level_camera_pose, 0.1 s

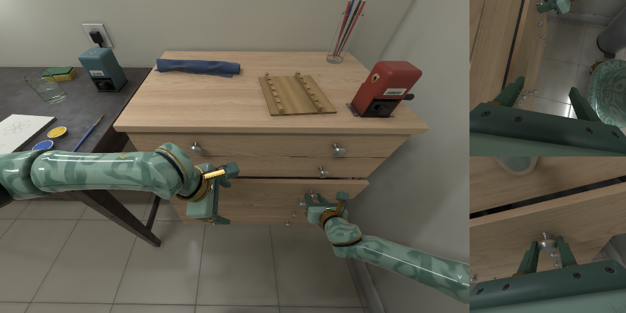R 290 593 300, 2 53 85, 100 -1 -1, 34. L -25 423 200, 42 89 16, -1 18 -98, 85. Base. Head 0 50. Camera 1108, 0 77 64, 100 0 0
R572648325502553585600499499034 L494606300542589516499518402085 B500500500 E500500

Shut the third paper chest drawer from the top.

R572648328501553585600499499024 L494606300542589515499518402085
